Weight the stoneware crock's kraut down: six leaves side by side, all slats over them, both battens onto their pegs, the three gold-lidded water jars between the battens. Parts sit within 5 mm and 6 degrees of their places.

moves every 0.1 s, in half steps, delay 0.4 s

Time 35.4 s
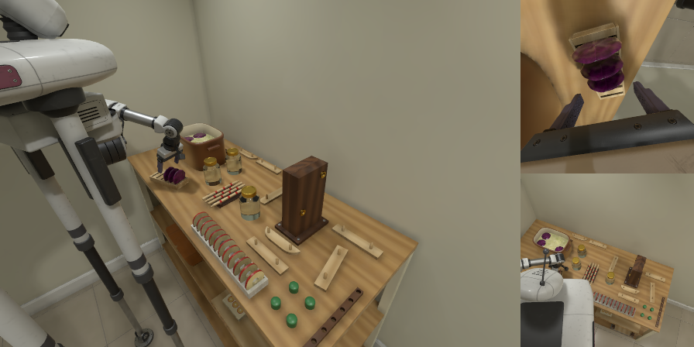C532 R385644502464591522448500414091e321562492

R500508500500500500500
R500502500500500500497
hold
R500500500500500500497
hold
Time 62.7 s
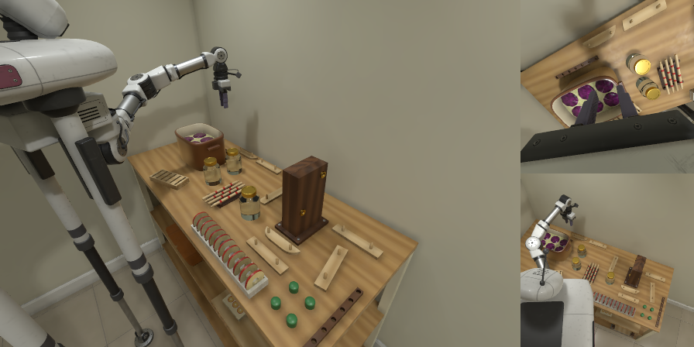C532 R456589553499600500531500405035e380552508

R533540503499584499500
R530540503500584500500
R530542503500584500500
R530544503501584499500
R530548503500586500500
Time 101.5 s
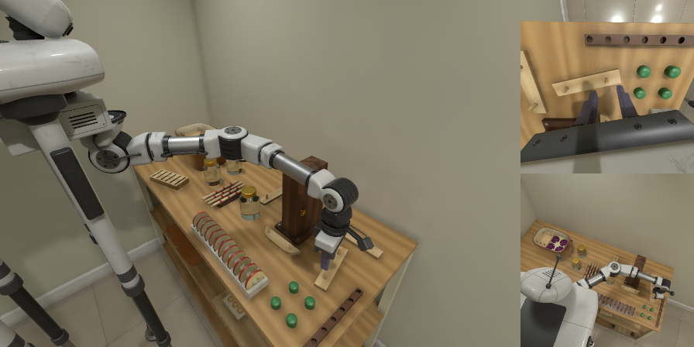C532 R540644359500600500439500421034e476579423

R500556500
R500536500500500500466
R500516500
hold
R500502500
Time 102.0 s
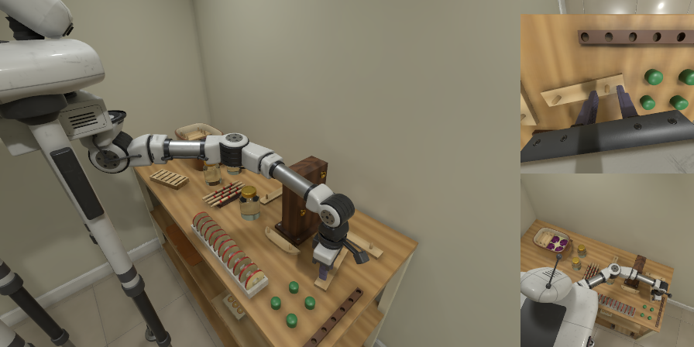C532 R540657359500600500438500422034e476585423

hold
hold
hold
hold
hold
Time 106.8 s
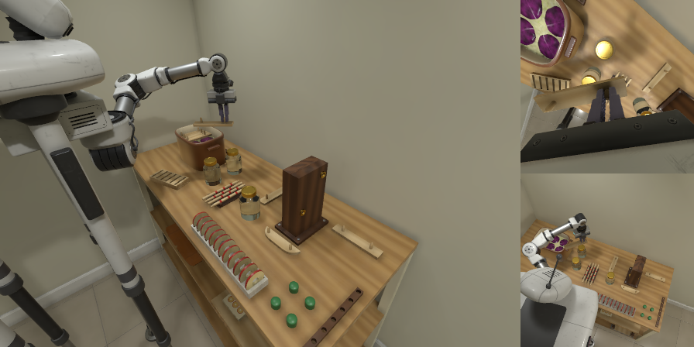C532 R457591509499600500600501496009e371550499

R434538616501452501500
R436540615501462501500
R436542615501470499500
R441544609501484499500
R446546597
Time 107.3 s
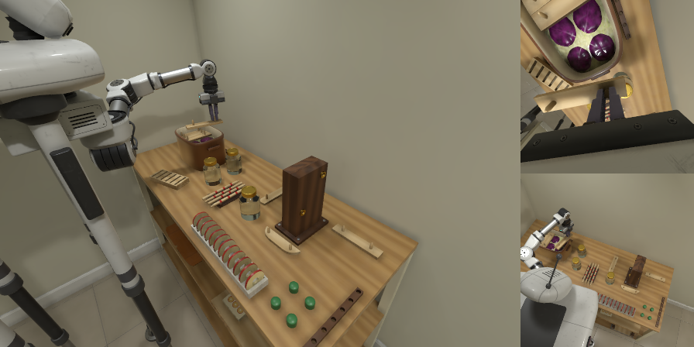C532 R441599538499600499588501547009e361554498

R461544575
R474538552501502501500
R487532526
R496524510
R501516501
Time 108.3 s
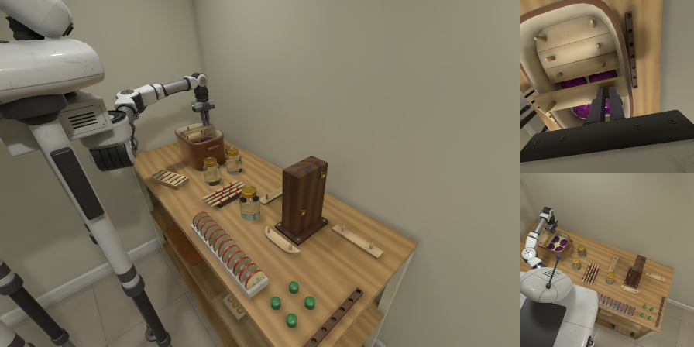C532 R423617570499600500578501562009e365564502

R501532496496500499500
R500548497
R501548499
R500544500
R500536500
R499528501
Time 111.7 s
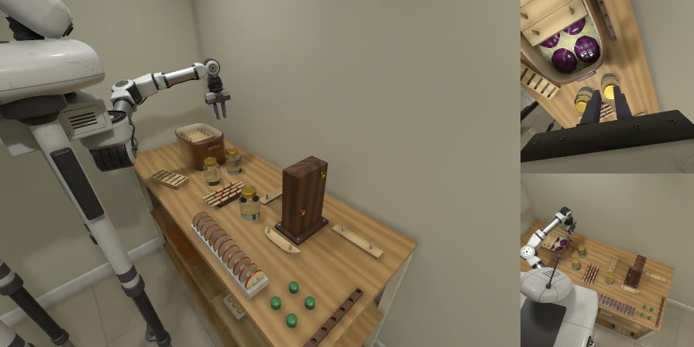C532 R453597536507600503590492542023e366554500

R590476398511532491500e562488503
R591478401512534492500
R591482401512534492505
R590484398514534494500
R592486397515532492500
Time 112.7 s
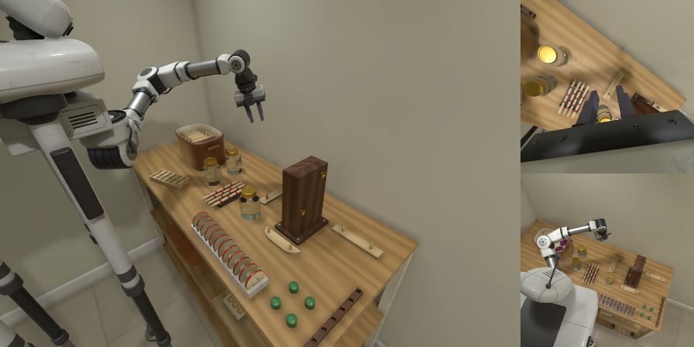C532 R497584485524596514597478487032e397544498

R592502397518530495500e606514453
R590508398517530496500e608524447
R590512398517528496500e602518439
R590514398520528496500
R589518397520528496500
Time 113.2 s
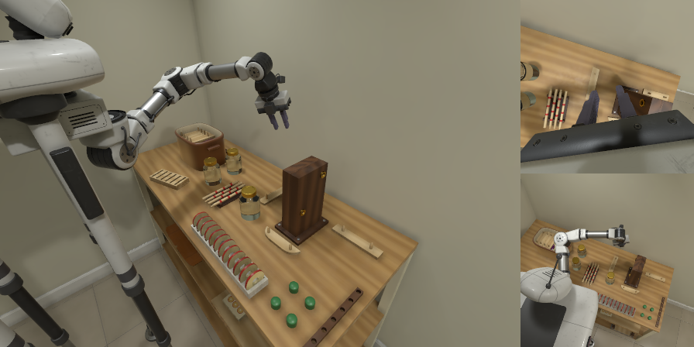C532 R522583456534592520586478454032e428545488

R589524400517526496500
R589530403517524496500
R588536404515522498500
R585544404515520498500
R582554407515518498500
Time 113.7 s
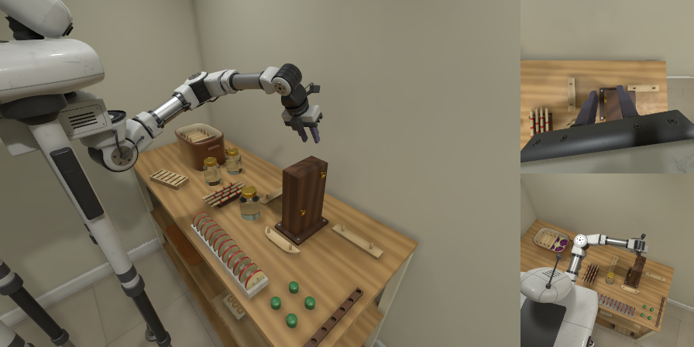C532 R544587430542587525572485432035e452548470

R580562410513518498500
R576574415513516498500
R570586423510512498500
R562600432507508498500
R553610445504504498500
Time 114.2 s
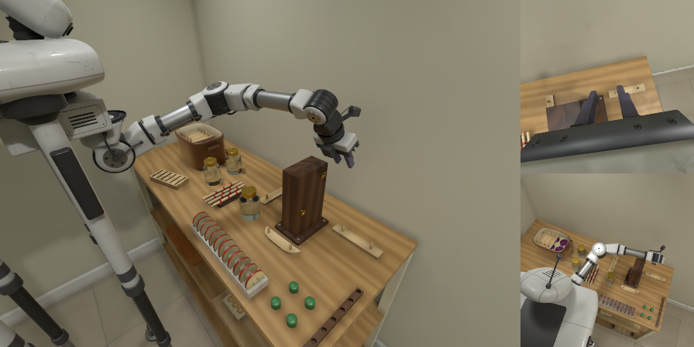C532 R565598406547583528558495419035e469555444

R538616459501502499500
R527614473
R516596488
R508576497
R503550500
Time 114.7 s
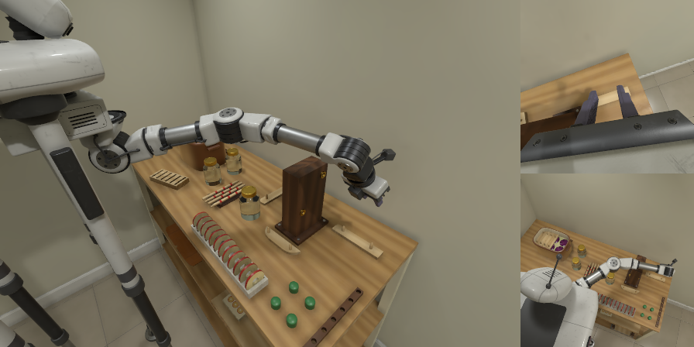C532 R579618389550581530551500414035e476567423

R500532500
R499518501
R500510503
R501504501
hold
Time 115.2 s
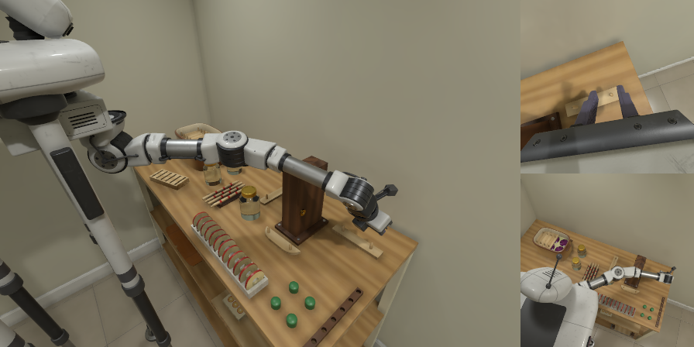C532 R583641385550581530551500414035e477581413

hold
hold
R503524500
R504548501501502499500
R506570500
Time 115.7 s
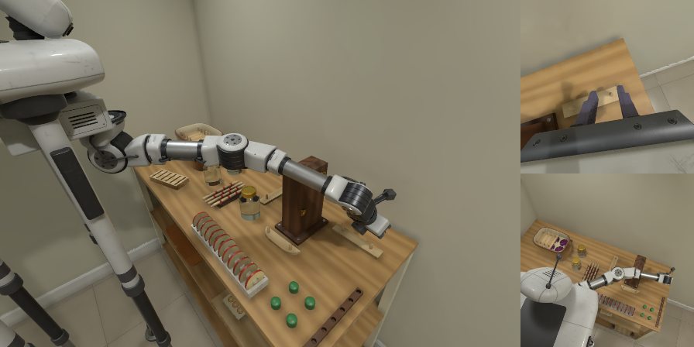C532 R583643385550581530551500414035e477581413

R504570501
R501556499
R500534500500500500465
R501516499
R501506501
hold
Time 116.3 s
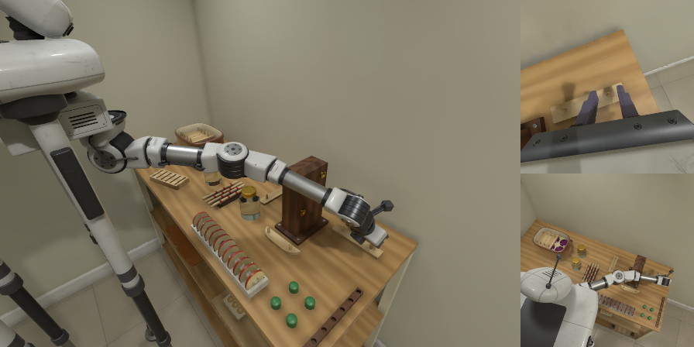C532 R584654385551581530550500414035e476588409

hold
hold
hold
hold
R500480500
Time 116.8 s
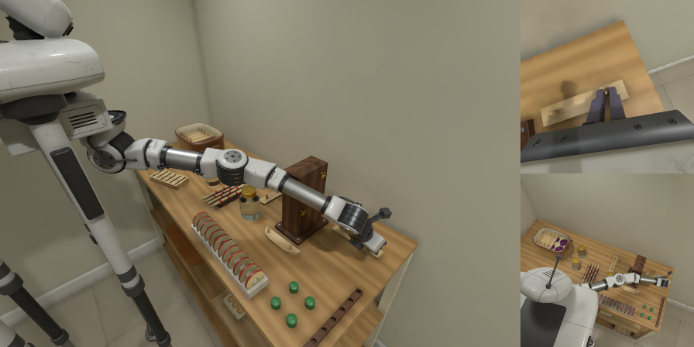C532 R584659385551581530550500414010e475591407

R500454500
R500418500
R500394500
R499374499
R500368500
R500364500
R500364500
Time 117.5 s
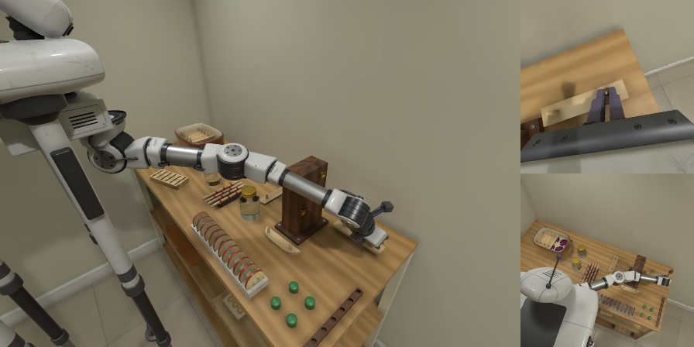C532 R584651385551581530551500414009e476586410

R499364501
R496366504
R485372516
R469382534
R448408563
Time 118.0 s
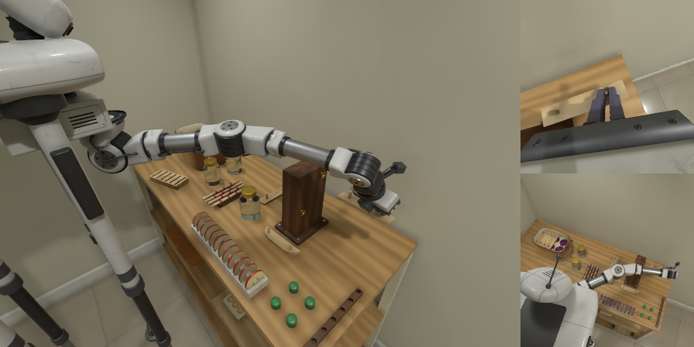C532 R584615385551581530550500414009e476566413

R430436585
R418468598
R412484601
R410496604497496503500
R410504604496490504500e440506622
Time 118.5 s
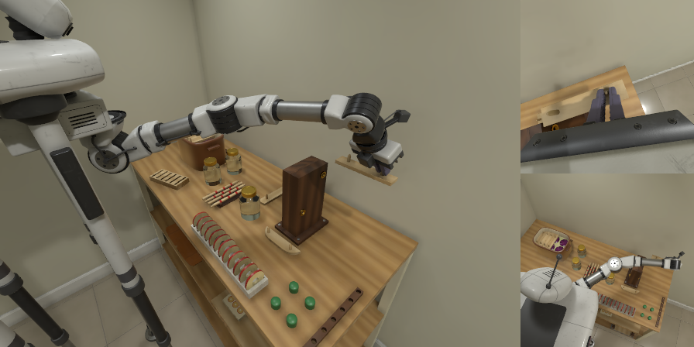C532 R579588391551580530550500414009e473553422

R410506604495484506500e441518609
R410508604492480506500
R407506605492476506500
R406508606490472507500
R407510605490468507500
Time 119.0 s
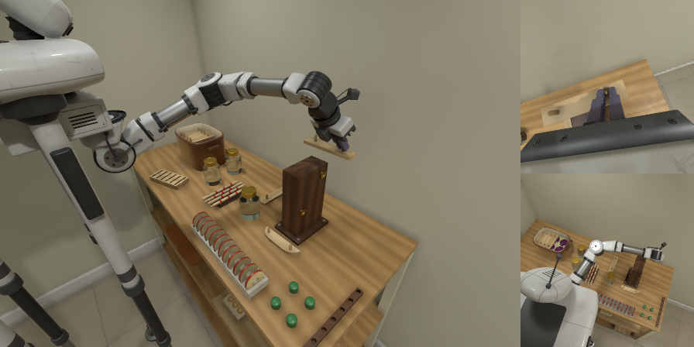C532 R557583416550581530553499415009e460546457

R407512605492466509500
R407512605493464507500
R407510605493462507500
R406510606493458507500
R405512603493458507500e417490538
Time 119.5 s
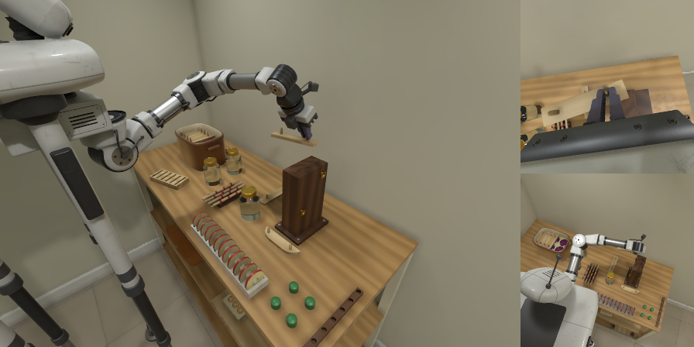C532 R535584442540585534569496428009e442547479

R404512605496456507500e418494533
R406512606499456507500
R405512603500456506500
R407514605503456506500
R405512603504456504500
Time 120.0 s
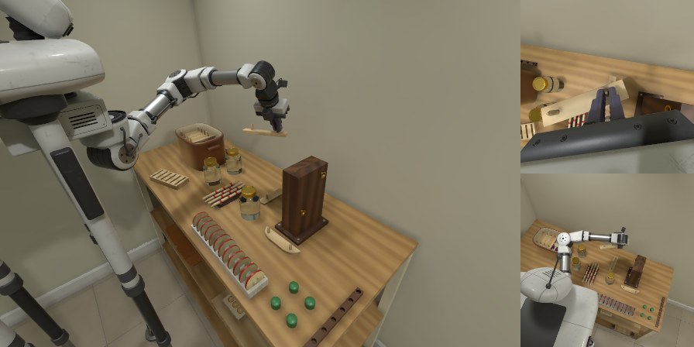C532 R512587468523589539589497454009e422546492

R407514602504458504500
R407514602507458504500
R407516602507460504500
R408516603510462504500e435508506
R407518602510464504500
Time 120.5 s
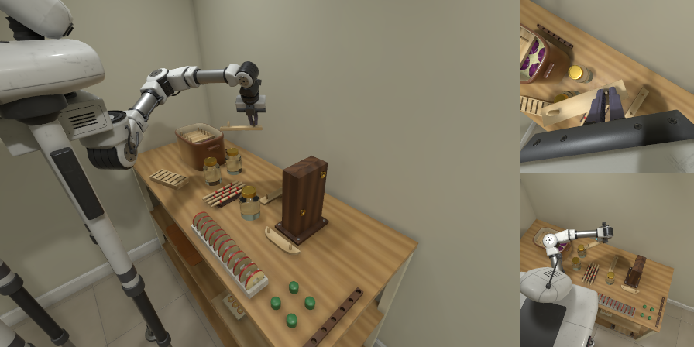C532 R489590495503590544600501491009e401546498

R410518602511466502500
R410520602511470502500
R411522600510474501500
R409526599510476501500
R412532599510478501500
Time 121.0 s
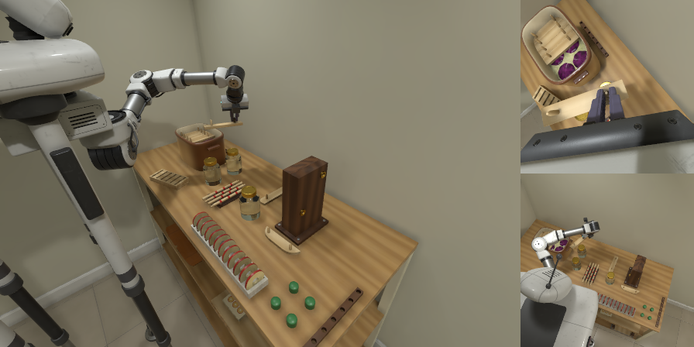C532 R466594521485586548597503525009e384547500

R414536597510482501500
R423544587
R434546575
R456548551500500500500
R474546531
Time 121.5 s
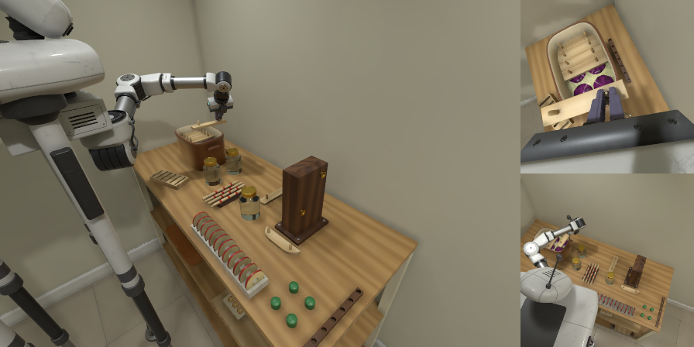C532 R441601549472582550588501548009e368551499

R488536513
R496526504
R500514500
R501508499
R501504499
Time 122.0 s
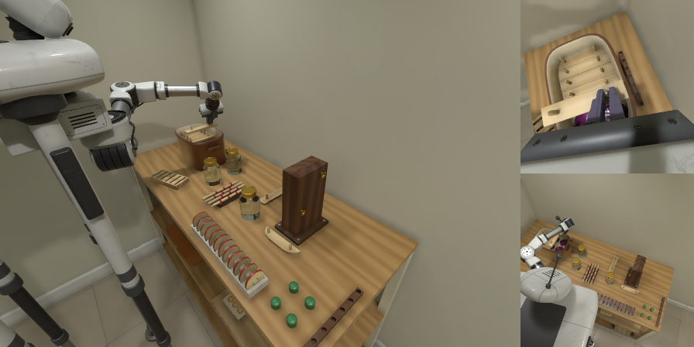C532 R429612563470581551586500551009e363557499

hold
hold
hold
R503516497
R504532496500498503500
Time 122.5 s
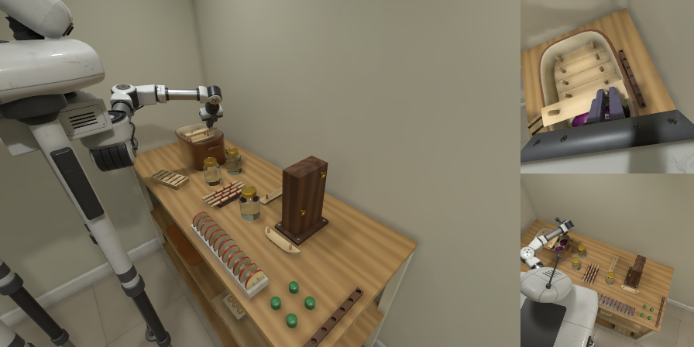C532 R429616563470581551586500550009e362559500

R504546496
R501548499
R500544500
R500538500
R499528501
R497520503
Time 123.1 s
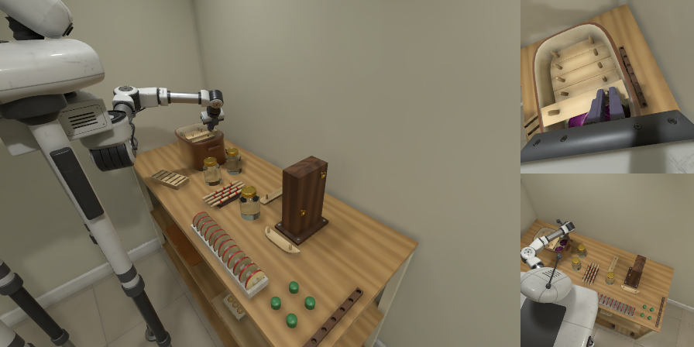C532 R429622563469580551586501551009e364562501

R497512503
R497510503500500500510
R499508501500500500508
hold
hold
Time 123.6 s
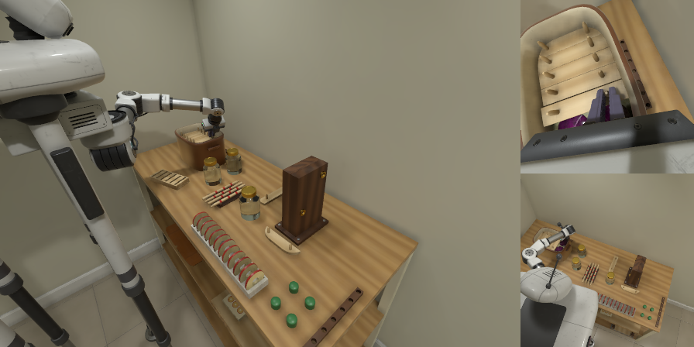C532 R429630563469580551586501551009e364566502

R499502501
hold
hold
hold
hold
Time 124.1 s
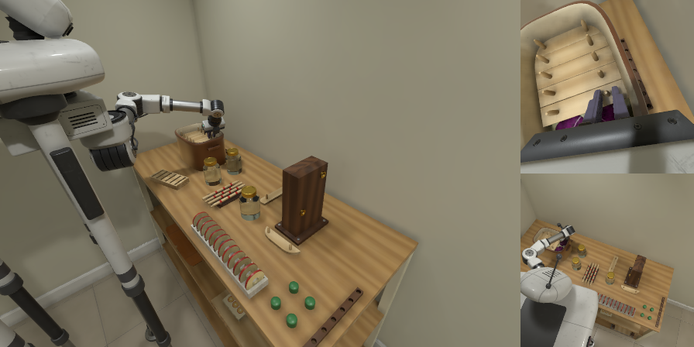C532 R429631563469580551586501551017e364566502

hold
R500478500
R501456499
R508436494
R519434482499500499500
R548442457496500496500
R575458430491498492505
R595476411487496491500
R602492404485496489510
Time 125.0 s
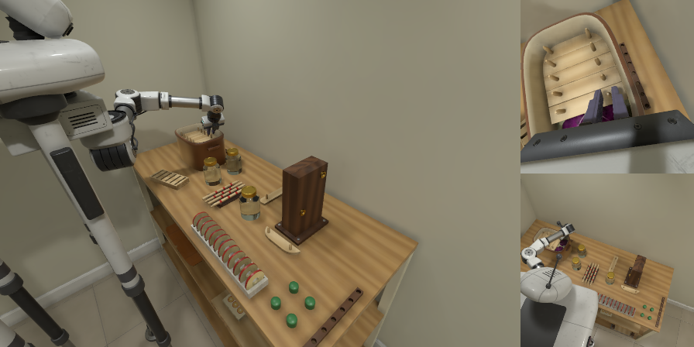C532 R429624563469580551586501551017e364563501

R605506401482496487500e568494508
R605512401481494485505e568494506
R603516402479494484500
R603520402478494483503
R603524402477494484500
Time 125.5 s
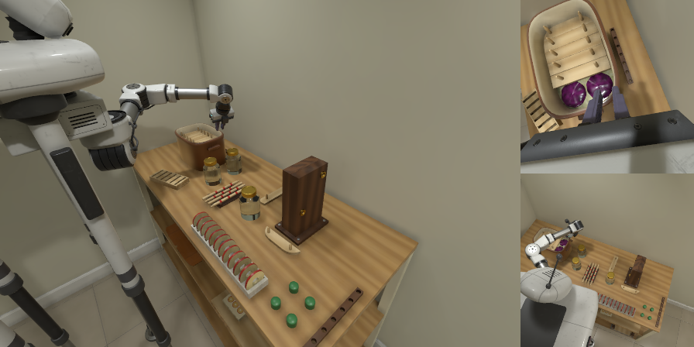C532 R450615543474587543585499553027e377559503

R605526401477492484500
R603530399477494484500
R602532401478494483500
R602532404479494484500
R601534405480494487500
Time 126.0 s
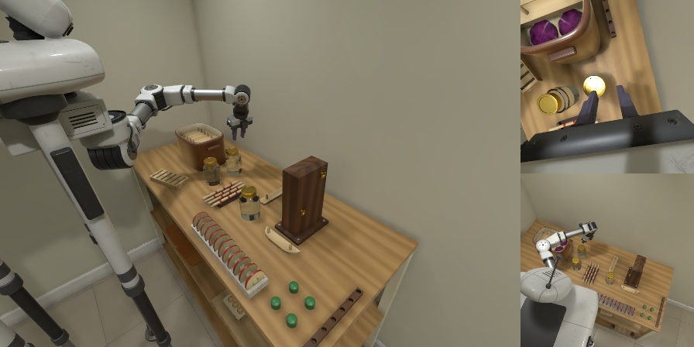C532 R473619521484595526582498557034e391562504

R599538407483496489500
R596542407487496491500e584540474
R590546414493498493500e582540470
R579548426496498496500
R560546446
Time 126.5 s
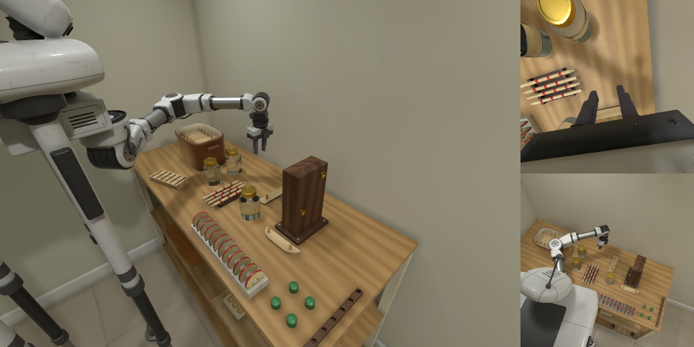C532 R500628493496600506578500562034e415572500

R539544463
R519532482
R507524493
R501516501
R500510503
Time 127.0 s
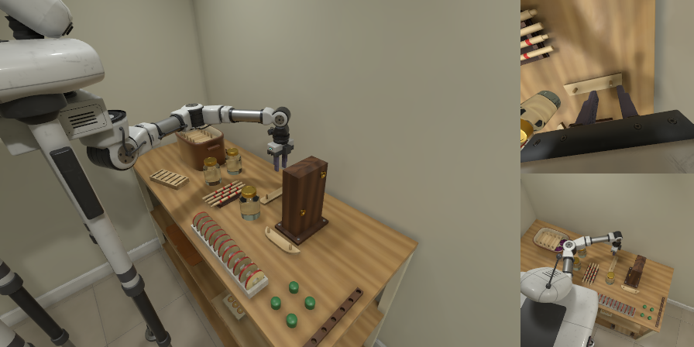C532 R519639475499600500577501564034e432580493

hold
hold
hold
R501524499
R503548500499502499500
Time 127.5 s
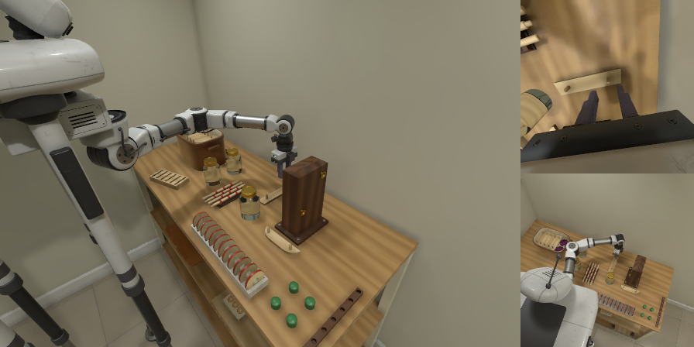C532 R521644474499600500577500564034e433582492

R503568500
R500568503
R500554500
R500536500501500499466
R500518500
R500508500
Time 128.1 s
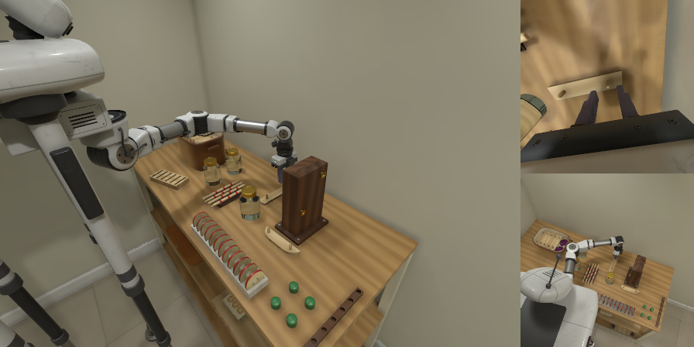C532 R522654474500600499578500563034e433588492

hold
hold
hold
hold
hold
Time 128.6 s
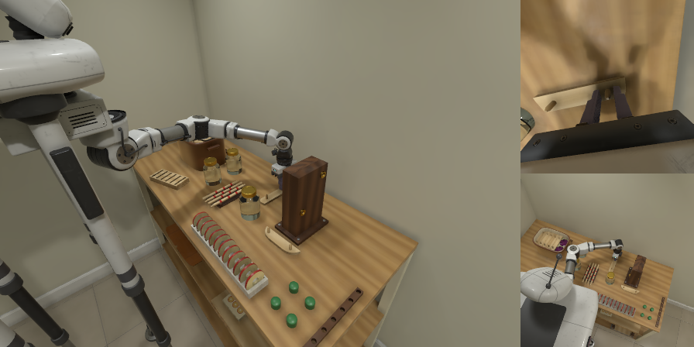C532 R521660474501600500578500563017e433590491

R500478500
R500456500
R499438501
R493436505
R477434522
R452434543
R428436567
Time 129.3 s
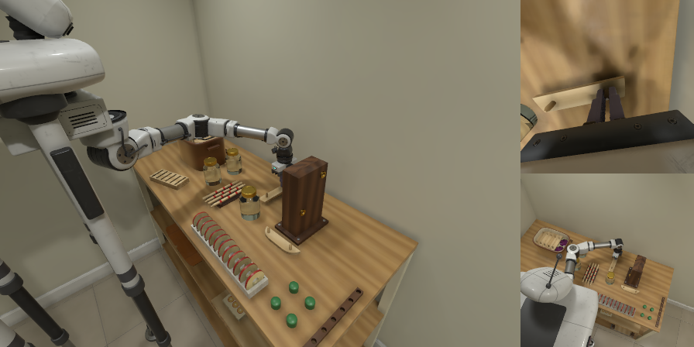C532 R522656474501600500578499563009e433588492

R413438580
R406444588
R403448588e401478528
R403452588e403484523
R402454589499502501500
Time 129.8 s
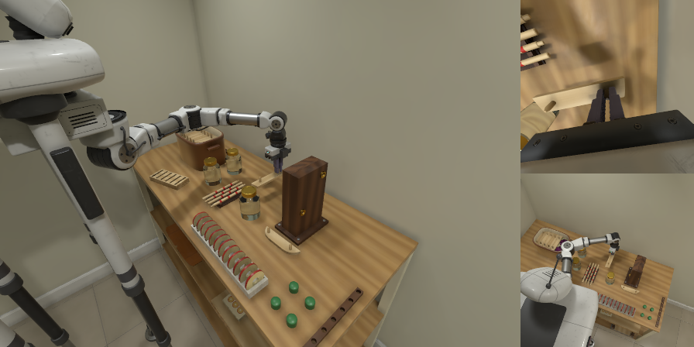C532 R511639484501600500578499563009e418578499

R403456591
R401462591
R402460592
R401462591
R401464591
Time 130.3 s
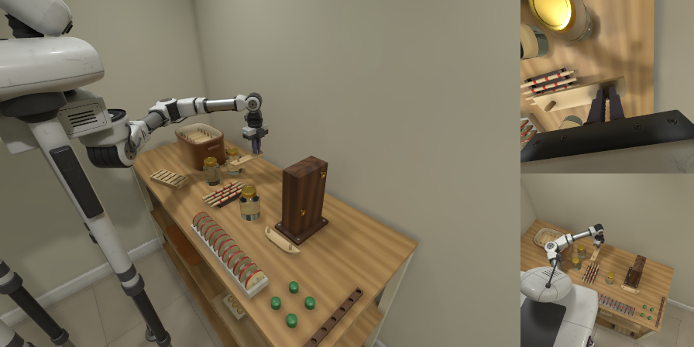C532 R490627504501600500578499563009e399574504

R399468592e435494492
R399472592
R399476592
R406478588
R411490579
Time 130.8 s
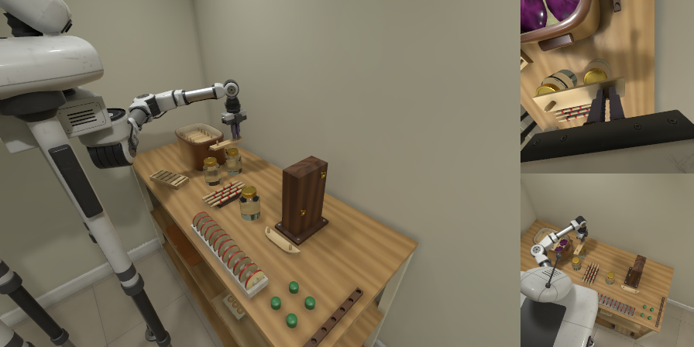C532 R465617527501600500578500562009e377569504

R432504562
R450516546
R476522524500502500500
R489522509
R500516500
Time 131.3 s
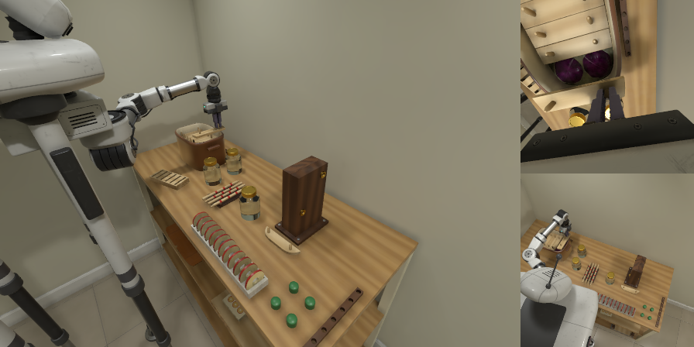C532 R439612551501600500578500562009e364568502

R500510500
hold
hold
hold
R504516498499498501500
